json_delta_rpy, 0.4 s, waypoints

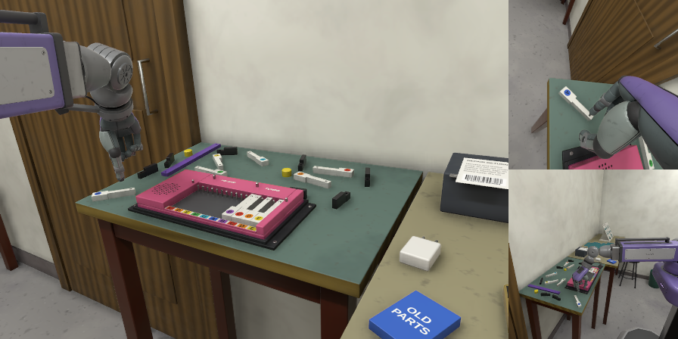R 588 139 927, -11 -10 -99, 69 71 -15, 12, tips 15 26 122, 15 70 123, 6 36 87, -9 31 79, -18 32 71. Base. Camera 31 -453 1214, 83 42 -37, 43 -90 -7

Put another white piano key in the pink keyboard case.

{"arm": {"position": {"x": 1.4, "y": 54.4, "z": -25.4}, "rotation": {"roll": 0.2, "pitch": -0.7, "yaw": -8.0}, "grip": 0.14, "thumb": {"thumb_x": 0.1, "thumb_y": -0.3, "thumb_z": 0.1}, "index": {"index_x": -0.1, "index_y": -0.1, "index_z": 0.2}, "middle": {"middle_x": -0.8, "middle_y": 0.1, "middle_z": 0.2}, "ring": {"ring_x": -0.1, "ring_y": 0.0, "ring_z": -0.4}, "little": {"little_x": 0.5, "little_y": 0.3, "little_z": 0.6}}}
